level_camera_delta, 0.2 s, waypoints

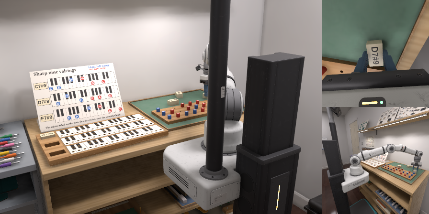R 274 544 1799, 0 100 -1, 70 1 71, 33. Base. Camera 586, -1 33 94, 100 2 0

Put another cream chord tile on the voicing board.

R499486499500500500467 B500500500
